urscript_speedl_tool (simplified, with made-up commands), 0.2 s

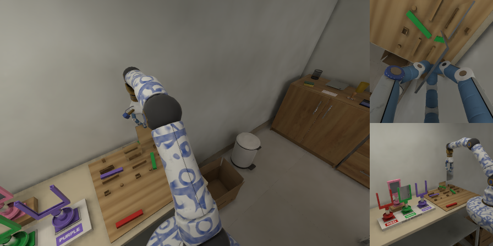R -205 519 601, 1 100 -2, -58 2 81, 1, tips 0 -10 146, 5 5 146, -6 5 145. Base. Camera 1618, 0 65 76, 100 0 0

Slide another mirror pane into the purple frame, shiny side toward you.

speedl(in_tool([0.000, 0.002, -0.002, 0.00, 0.00, 0.00]), a=5)
rq_move(255)
set_thumb([0.000, 0.000, 0.000])
set_index([0.000, 0.000, 0.000])
set_middle([0.000, 0.000, 0.000])
set_base([0.000, 0.113, 0.00])
